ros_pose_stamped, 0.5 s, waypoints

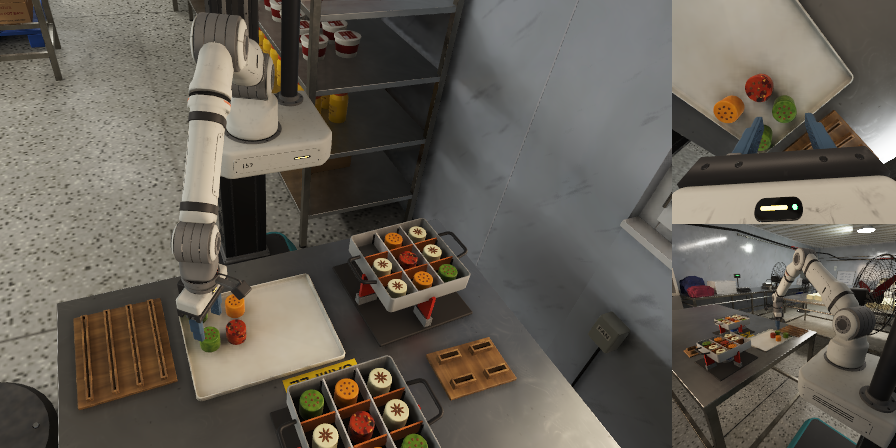R 639 -239 82, 0 0 -100, 77 -64 0, 58. Base. Camera 1299 -291 933, -67 32 -67, 36 93 8
pose: {position: {x: 0.6393, y: -0.2388, z: 0.0815}, orientation: {x: -0.904, y: -0.427, z: 0.000, w: 0.002}}
gripper: {position: 0.0585}
base: {forward: 0.0000, left: 0.0000, turn_left: 0.000}

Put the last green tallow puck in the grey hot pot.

pose: {position: {x: 0.6408, y: -0.2383, z: 0.0402}, orientation: {x: -0.902, y: -0.431, z: -0.001, w: 0.000}}
base: {forward: 0.0002, left: 0.0000, turn_left: 0.000}
